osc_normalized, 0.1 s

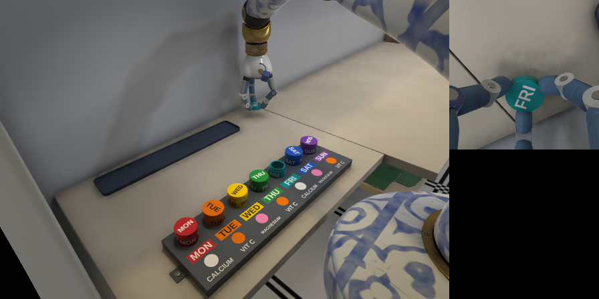R 639 -241 41, 1 -1 -100, 89 45 0, 32, tips 0 -23 146, 21 12 146, -22 12 146. Base. Camera 132 347 395, 62 -55 -56, -69 -72 -5

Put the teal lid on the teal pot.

[-0.101, 0.086, 0.046, 0.000, -0.004, 0.070, 0.75, 0.000, 0.000, 0.000, 0.000, 0.000, 0.000, 0.000, 0.000, 0.000, 0.000, 0.000, 0.000]
